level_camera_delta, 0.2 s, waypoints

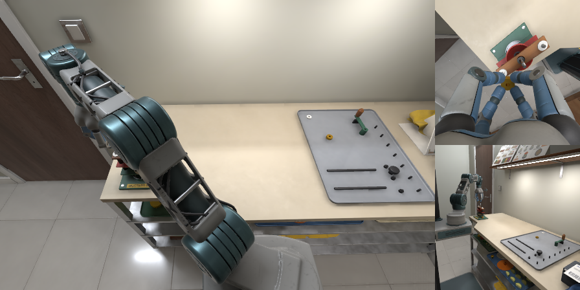R -339 512 431, 1 100 0, 17 0 -99, 21, tips 0 -19 156, 20 0 156, 0 20 156, -19 0 156. Base. Head -3 52. Camera 734, 0 78 62, 100 0 0

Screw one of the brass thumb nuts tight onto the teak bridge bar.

R485526499500493501485t500509496i486500493m500485493r513500494 B500500500 E500500
